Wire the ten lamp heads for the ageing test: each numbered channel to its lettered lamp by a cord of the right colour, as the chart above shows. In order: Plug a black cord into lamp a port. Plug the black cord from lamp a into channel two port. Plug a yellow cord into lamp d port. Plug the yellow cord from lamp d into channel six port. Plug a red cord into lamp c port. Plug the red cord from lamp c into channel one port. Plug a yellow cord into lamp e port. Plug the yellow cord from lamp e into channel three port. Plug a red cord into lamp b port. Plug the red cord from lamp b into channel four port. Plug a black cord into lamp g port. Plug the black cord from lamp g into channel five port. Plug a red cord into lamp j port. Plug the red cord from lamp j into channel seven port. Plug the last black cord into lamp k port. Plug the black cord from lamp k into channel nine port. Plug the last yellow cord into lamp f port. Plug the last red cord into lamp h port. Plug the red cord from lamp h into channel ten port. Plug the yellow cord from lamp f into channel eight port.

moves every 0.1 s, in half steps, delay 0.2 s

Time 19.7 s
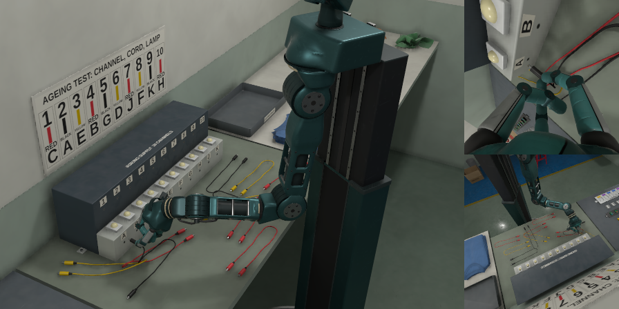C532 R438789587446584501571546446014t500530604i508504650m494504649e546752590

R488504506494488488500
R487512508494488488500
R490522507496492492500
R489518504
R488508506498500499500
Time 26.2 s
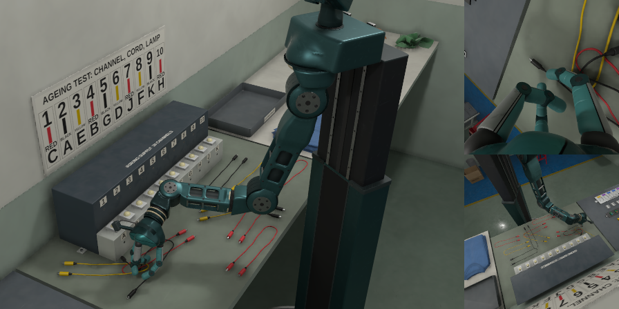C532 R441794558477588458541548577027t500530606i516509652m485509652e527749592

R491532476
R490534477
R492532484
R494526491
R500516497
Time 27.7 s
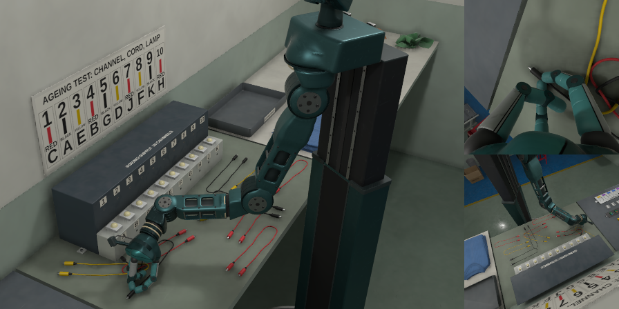C532 R438803553477588458541548577016t500530606i508505649m492505649e523748591

Rt500499498
hold
hold
hold
R500500500
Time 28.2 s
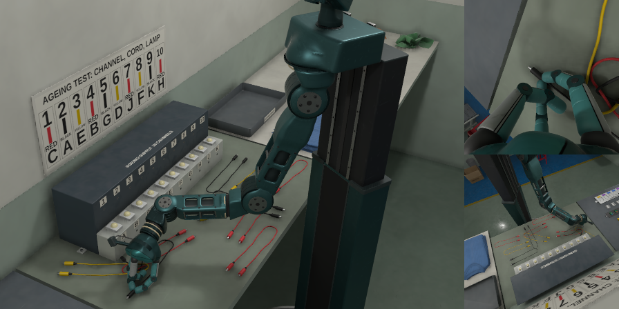C532 R438803552477588458541548577016t500529605i509505650m492505649e523748591

R500498500
R498496499
R498492499
R500480500499502502500
R502468504496506505500
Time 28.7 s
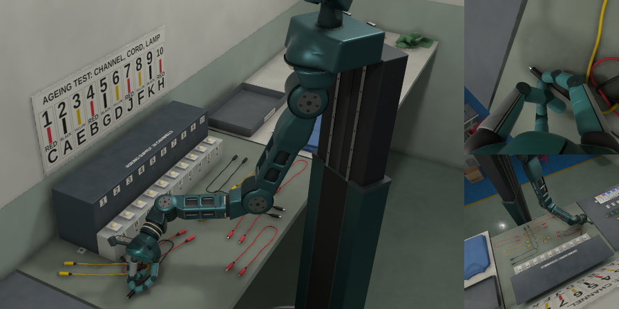C532 R438803552477588458542548577015t500529604i509505650m492505649e524748591

R506456515488522513500
R508450526480538523500
R512456534475552526500
R511462538474560528500
R510468543473566522500
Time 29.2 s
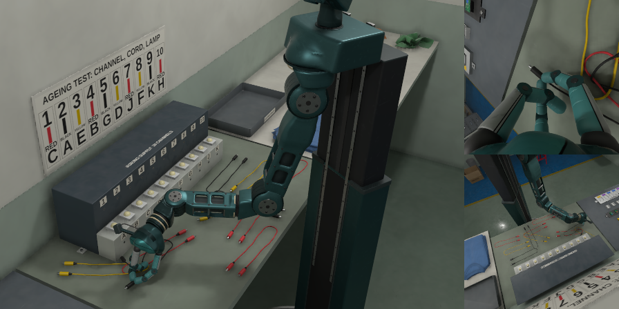C532 R439793556460580456549560564014t500529604i508504649m493504649e539752591

R509468544474568518500
R507472548476568509500
R505476549478566503500
R504482548480564493500
R504492548480562483500
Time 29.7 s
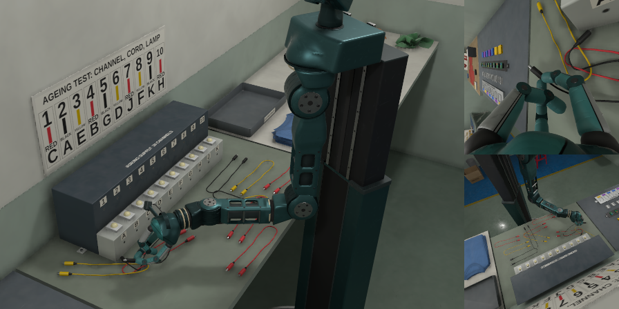C532 R440784567428563473562577515014t500528605i508504649m493504649e559752592

R501496548478562473500
R498498549477560468500
R495508546477554465500
R492516544477546465500
R487526533483530472500
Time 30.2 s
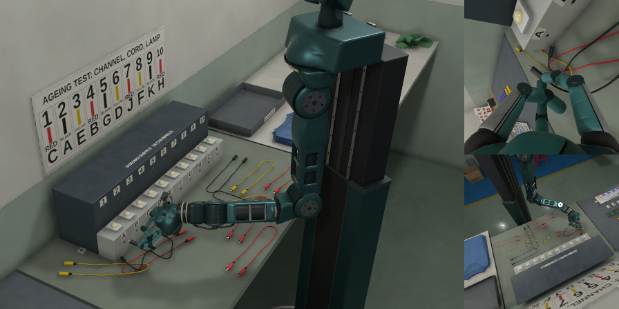C532 R441783579431573497570565470014t500529604i508504649m493504649e557752592

R487530520492516484500
R490524510
R496510505
R499502502
hold
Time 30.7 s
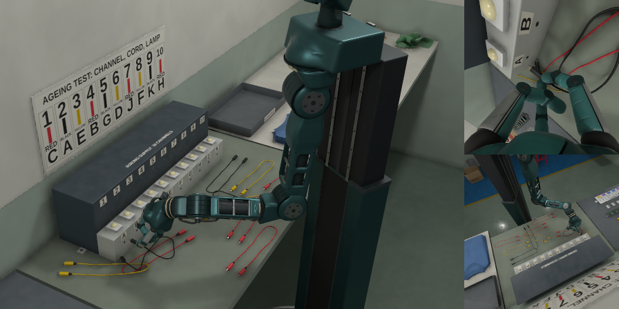C532 R439789587447584501571546446014t500529604i508504649m493504649e547752590

hold
hold
R496498502498494496500
R492496504494486491500
R486494505492480487500
R485496506492476487500
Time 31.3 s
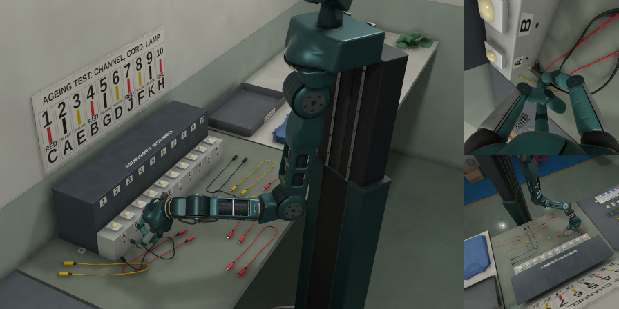C532 R438789587447585501572545447014t500529604i508504649m493504649e546752590

R486506505494482491500
R492516504
R492514504498498499500
R491506506
R488500506
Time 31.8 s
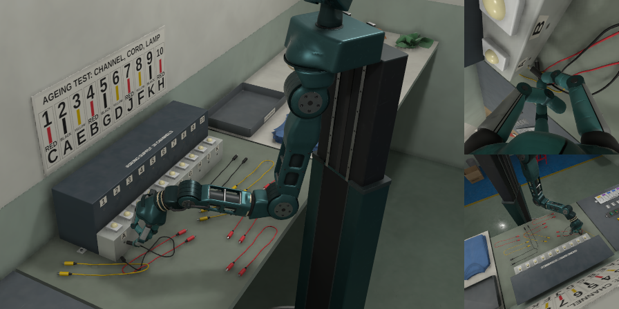C532 R435791588456589489583536457014t500528605i508504649m493504649e541752590

R489500504
hold
hold
hold
R503502500502504501500
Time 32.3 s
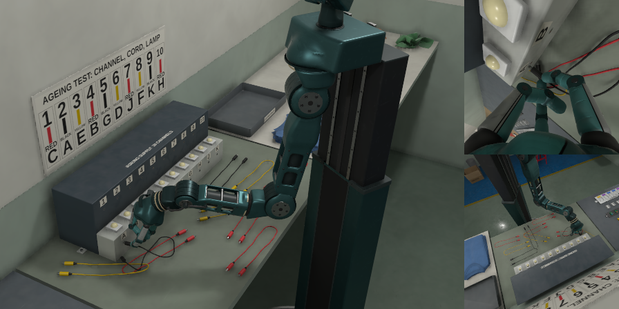C532 R434791589456589488583535457014t500529604i508505649m493504649e539752590

R511504496502510504500
R512510494501516506500
R507510498502518507500
R499506502504512505500
R492502504
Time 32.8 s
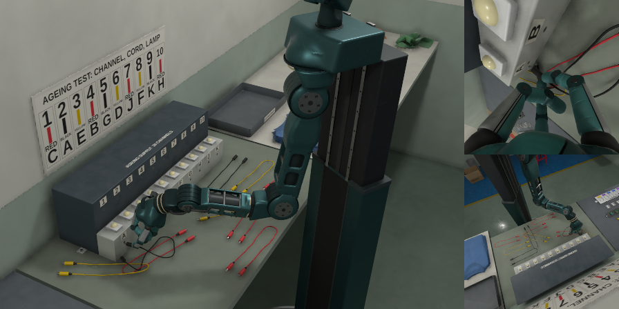C532 R435792588454588492579537452014t500528605i508505649m493504649e542752590

R488500506
R488500506
hold
hold
hold
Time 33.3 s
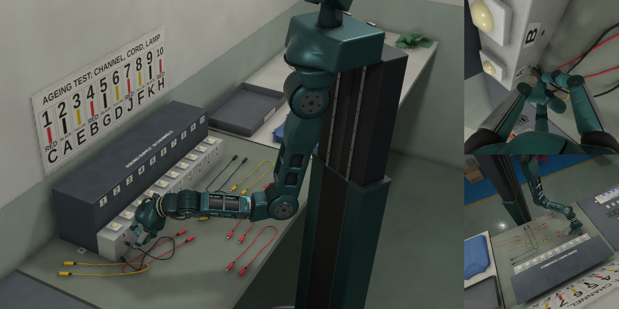C532 R434793589452587495576539448015t500529604i508505649m493504649e541752590

hold
R504498498502496504500
R510494493504492508500
R512496491508488513500
R508494493508484516500
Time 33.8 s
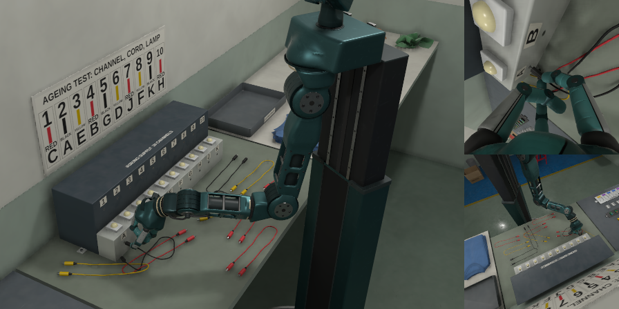C532 R434793589451587495576540449014t500528605i508505649m493504649e541752590

R500498500
R492500504
R488500506
R490500507
R491498506
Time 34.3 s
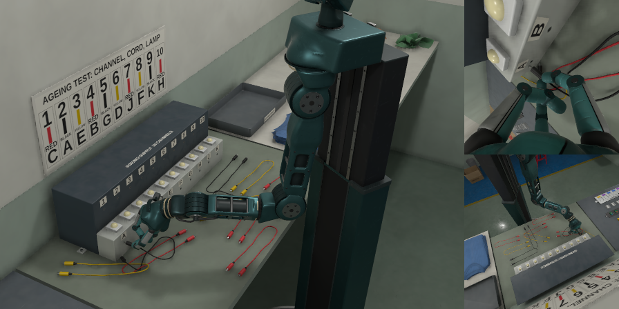C532 R435792588444583495576549458014t500529604i508505649m493504649e546752590

hold
hold
R500500500498504499500
R508500496496508492500
R508504496492512487500
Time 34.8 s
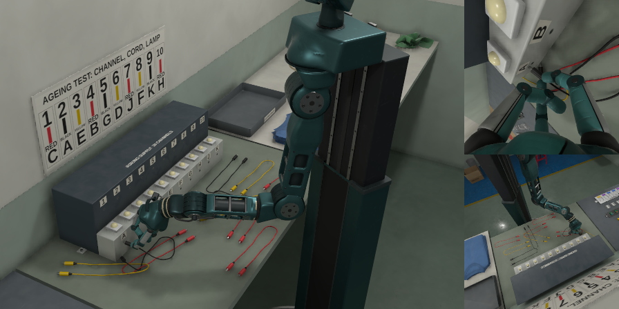C532 R434792589444583494577548458015t500528605i508505649m492505649e545752590

R503506500492514484500
R496506502494512488500
R491502506
R488500506
R490500507
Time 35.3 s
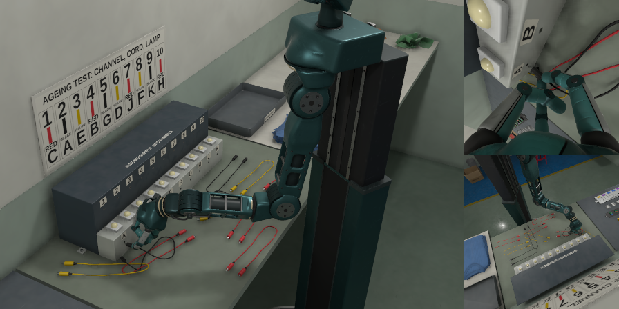C532 R435793588452588495576539448015t500529604i508505649m493504649e542752590

R491498506
hold
hold
hold
hold
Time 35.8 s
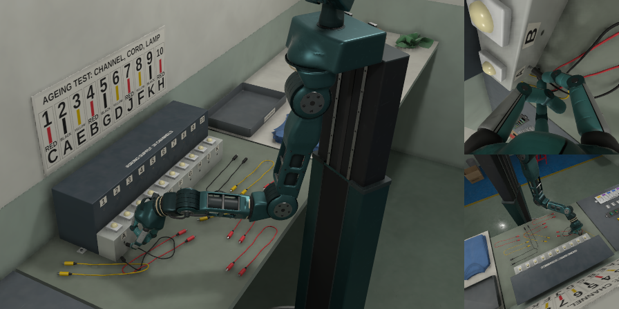C532 R434793589453588494576538448015t500528605i508505649m492505649e540752590

hold
R503498500504498505500
R509498494506496512500
R512502494513490522500
R509502494517486530500
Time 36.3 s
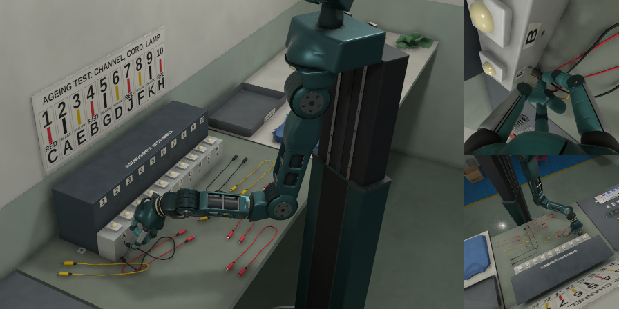C532 R434793589452587495576539448016t500529604i509505649m492505650e540752590

R508502496516484532500t500501502
R504500495511486526500
R497502500506492515500
R489502504t500500498
R488500506
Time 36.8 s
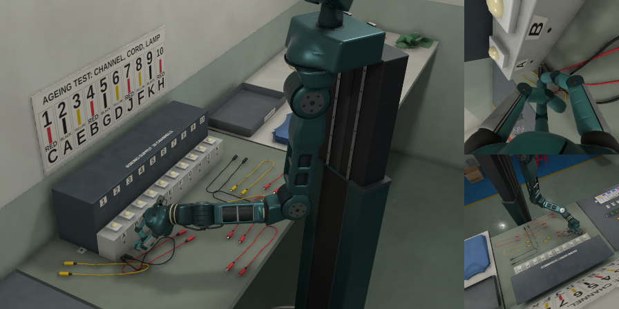C532 R435793588433574498569562463013t500529606i507504648m494503648e551752591

R491500506
R495500504
Rt500500501
hold
Rt500500502
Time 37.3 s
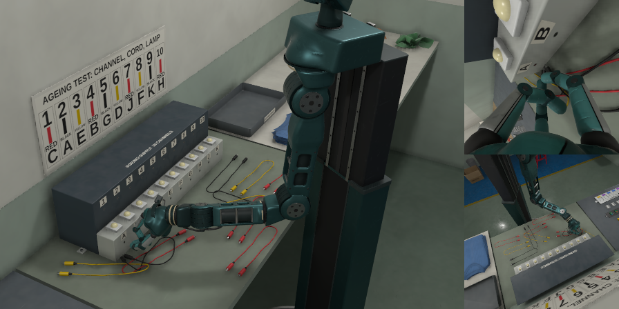C532 R433793589432573498569563463013t500529604i507504648m494503648e549752591

hold
R503500502501502506500
R504500501503504512500
R507500500505506516500t500500498
R504498501507506518500
R499498502504504515500
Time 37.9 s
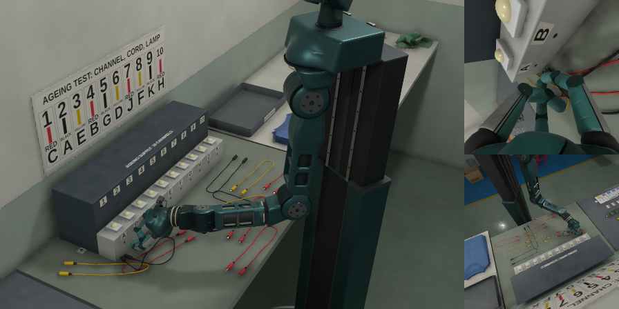C532 R433793589428570501564567463013t500529606i507504648m494503648e550752591

R492498504502502511500
R485498506
R484500508t500500501
Rt500500502
hold
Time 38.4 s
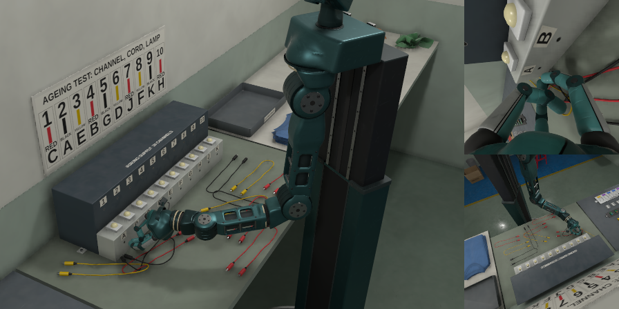C532 R431792591422562504557574463013t500529605i507504648m494503648e550752591

R508500496
R516500492
R513502492t500500498
hold
R501500498
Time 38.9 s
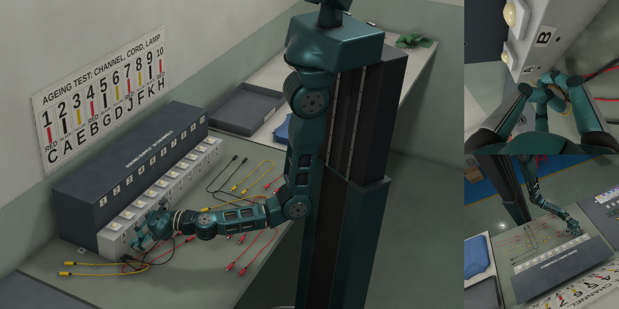C532 R433792590422562505557574463013t500529606i507504648m494503648e551752591

hold
hold
R498500503t500500501
R496500505t500500502
R492500507
R491500506
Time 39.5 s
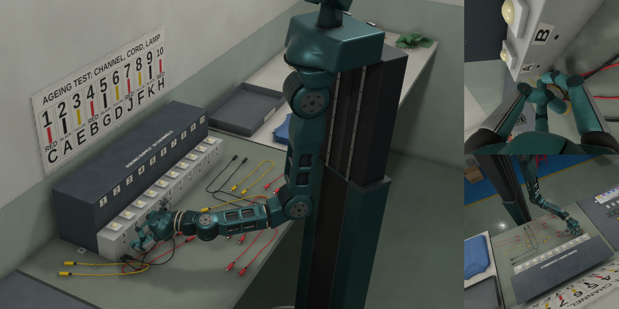C532 R433792590422562505557574463013t500529604i507504648m494503648e551752591

hold
Rt500500498
R508500496
R516500492
R513500492
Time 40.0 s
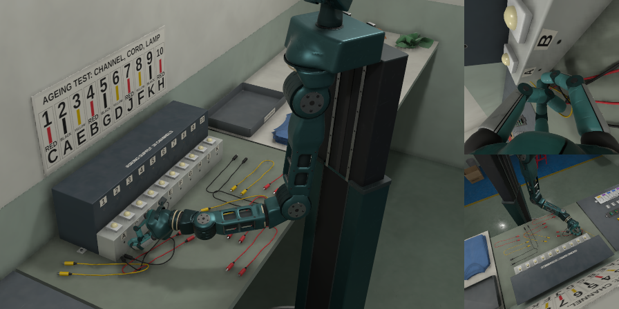C532 R432792591422562504557574463013t500529606i507504648m494503648e550752591

R505500496
Rt500500501
Rt500500502
Ri509505504m491505504
hold
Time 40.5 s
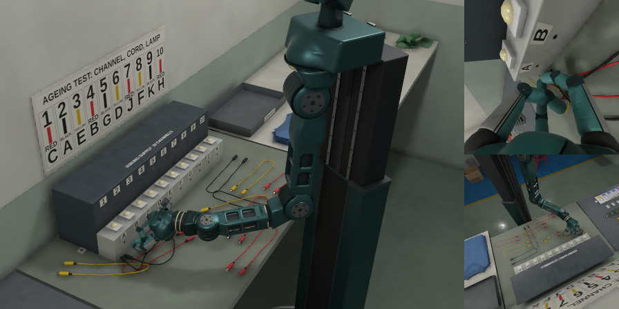C532 R434792590422562505557574463013t500529604i507504648m494503648e552752591

hold
Rt500500498
hold
Rm499501500
hold
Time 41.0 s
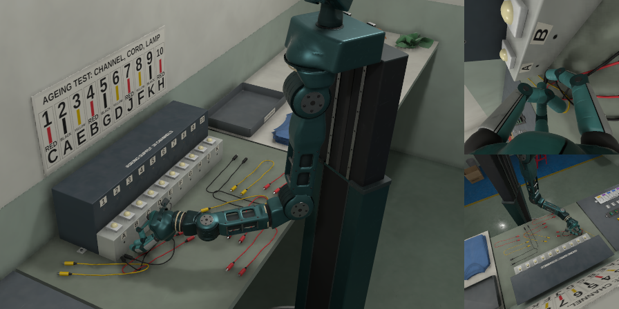C532 R434792590422562505557574463026t500529605i515509652m486508652e552752591

hold
Rt500500501
hold
Rt500500502
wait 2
R504482498
R507464498
R507454498502500497500
R505456496503500492500
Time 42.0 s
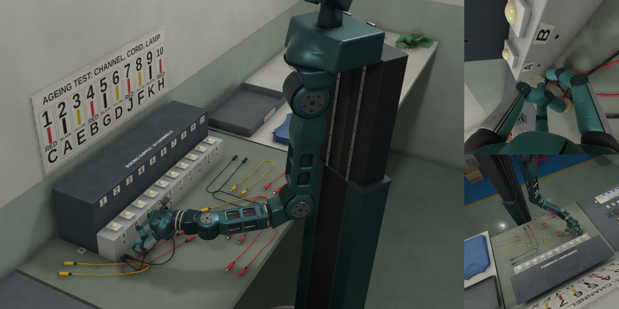C532 R434790589422562505557574463027t500530606i515509652m485509652e552752591

R503464492504498488500
R503476490508498483500
R500492487510498477500
R499508484510498470500
R500534480512500464500
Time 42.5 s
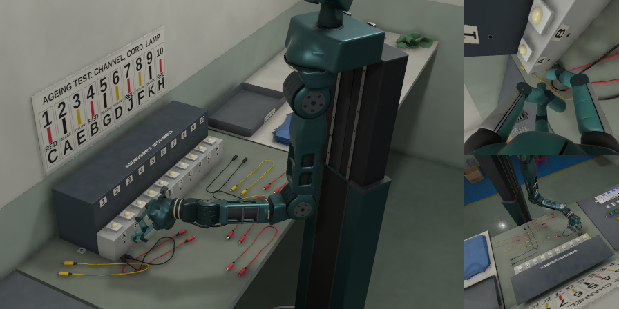C532 R435781588428569507564569467027t500530606i515509652m485509652e553752591

R500554480515500461500
R500554483511500466500
R498540489507500478500
R499522494503500490500
R501510498501502496500
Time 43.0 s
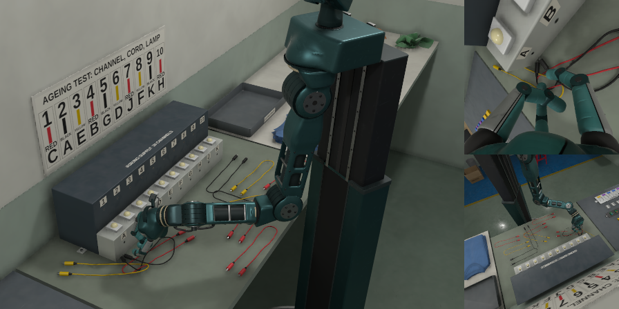C532 R436792584451586514582551473027t500529607i515509652m485509652e543752588

hold
R500500500
hold
hold
R495506504500508500500
R488512506500516500500
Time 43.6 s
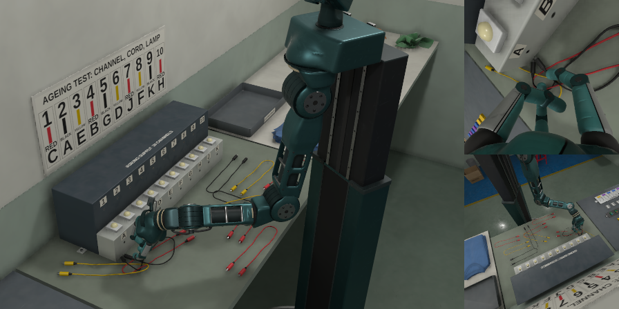C532 R436794583454588515583548472027t500530606i515509652m485509652e541752588

R484520508500524500500
R481524508500524500500
R487526508500516500500
R494524505
R499516502500502500500
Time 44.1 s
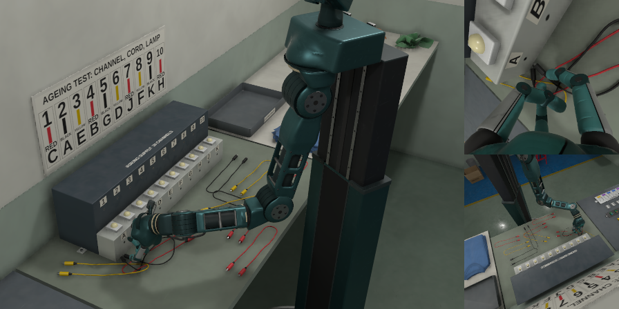C532 R433798585457588521578548461027t500530606i515509652m485509652e535751586

hold
hold
hold
hold
hold
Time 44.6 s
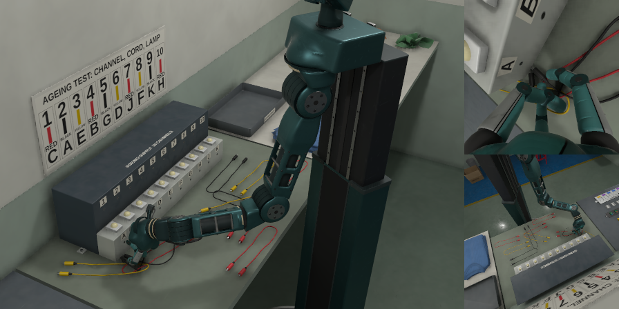C532 R432801585457588523577548458027t500529606i515509652m485509652e533750585

Ri486492494m514492494
Ri483490490m517490490
Ri484491490m516491490
Ri484491488m516491488
Ri485491488m515491488
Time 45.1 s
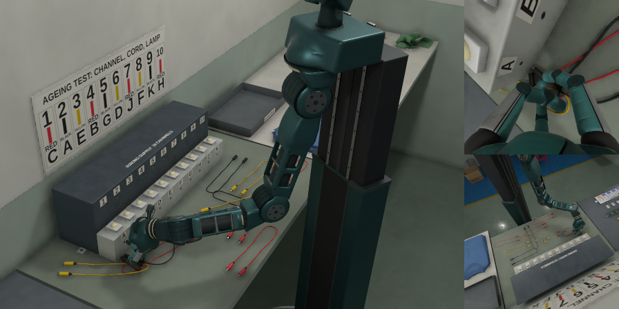C532 R432801585457588523577548458015t500529607i508504649m493504649e533750585

Ri485491488m515491488
Rt500500498m515491488
Ri485491488
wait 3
Rt500500501i510506506m490506506
hold
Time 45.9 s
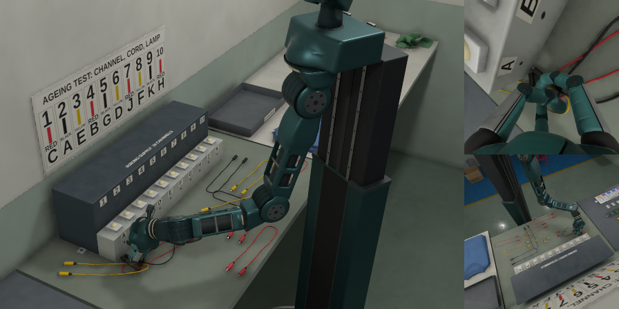C532 R432801585458588523577548458012t500529605i506503647m495503647e533750585

Rt500500502i509505505
Rm492505503
Rm497502501
Rt500500498m499500500
hold
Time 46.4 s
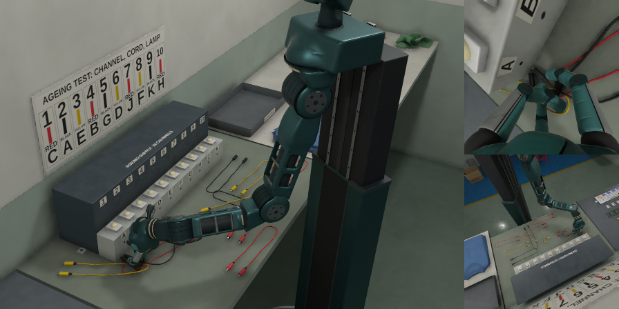C532 R432801585458588523577548458027t500529607i515509652m484509653e533750585

hold
hold
hold
R506488495t500500501
R513476490501498498500
R517468488501496498500t500500502
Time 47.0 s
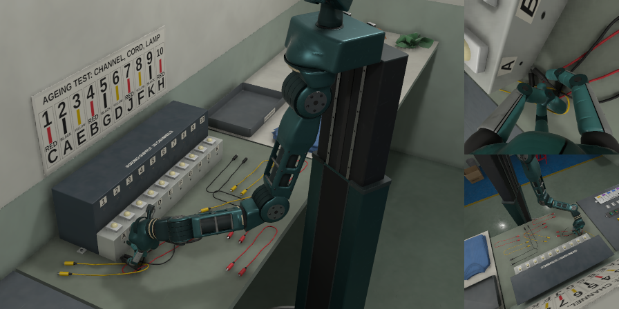C532 R432801585458588523577548458027t500529604i515509653m484509653e533750585

R517470488500496500500
R510482493
R504494498
hold
hold
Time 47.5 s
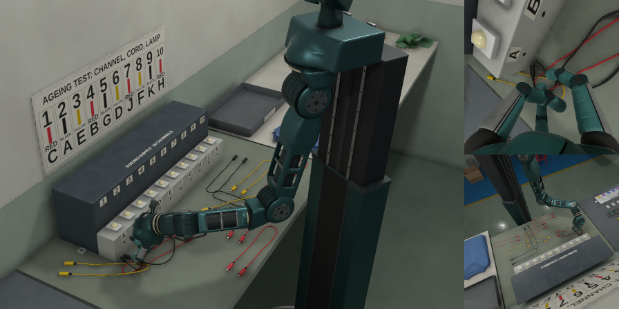C532 R436795583457588522578548460027t500530607i515509653m484509653e536751585

Ri504502500m497502500
hold
Rm498501500
hold
hold
